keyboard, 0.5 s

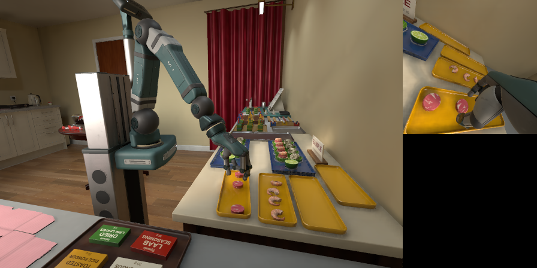R 101 271 579, 4 100 4, 72 0 -69, 28, tips 15 17 124, 15 76 125, 6 44 74. Base. Camera 314, -1 23 97, 100 4 0

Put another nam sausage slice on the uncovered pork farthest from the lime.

> f8 s1
